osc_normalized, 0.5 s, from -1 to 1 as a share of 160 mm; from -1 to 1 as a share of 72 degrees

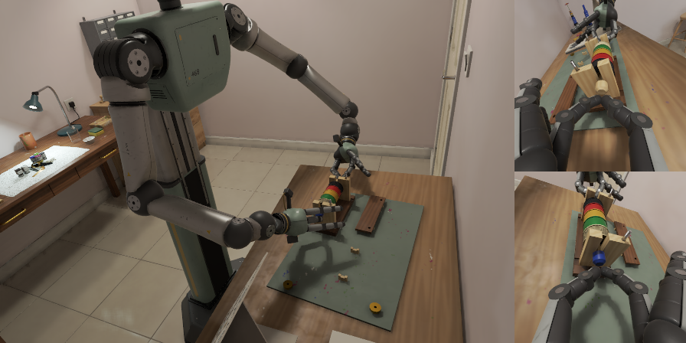R 471 -54 77, 27 83 -49, 91 -5 42, 0, tips 0 -8 144, 23 99 132, 0 7 146, -23 95 135. L 473 207 76, 15 -93 -33, -91 0 -42, 0, tips 0 9 145, 23 -88 140, 0 -5 147, -23 -91 139. Base. Camera 814 -811 762, -49 71 -51, 86 49 -15

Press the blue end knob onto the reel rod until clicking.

[0.000, 0.000, 0.000, 0.000, 0.000, 0.000, 0.52, 0.000, -0.056, 0.001, 0.000, 0.012, -0.005, 0.000, 0.058, 0.006, 0.000, 0.022, -0.021, 0.000, 0.000, 0.000, 0.000, 0.000, 0.000, 1.00, 0.000, 0.000, 0.000, 0.000, -0.010, -0.003, 0.000, 0.000, 0.000, 0.000, -0.004, -0.009, 0.000, 0.000, 0.000]
